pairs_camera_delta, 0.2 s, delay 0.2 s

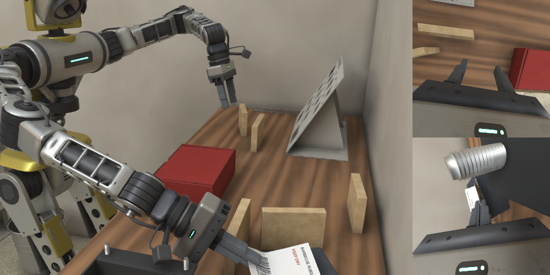R 75 200 686, 86 51 -3, -46 79 40, 0. L 72 -112 1314, 23 94 23, -40 31 -86, 60. Base. Camera 515, 0 -94 -34

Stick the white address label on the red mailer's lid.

R: position x=+19 y=-44 z=-13 rotation rx=+0.1 ry=+0.0 rz=+0.1 grip=-1 | L: position x=+0 y=+0 z=+0 | base forward=+0 left=+0 turn_left=+0.0
